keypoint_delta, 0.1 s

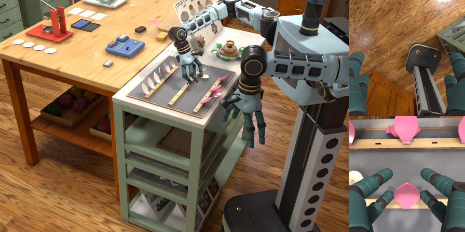R 127 988 1666, 40 90 -17, -43 2 -90, 37, tips 19 -27 131, 19 27 131, -19 27 131, -19 -28 131. L 218 729 947, 0 100 0, -48 0 88, 112, tips 19 66 131, 19 -66 131, -19 -66 131, -19 66 131. Base. Camera 1918, 2 59 81, 100 -3 0

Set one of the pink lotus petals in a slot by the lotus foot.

R500483500500500500500500500t500500500i500500500m500497500r500502500 L500500500 B500500500
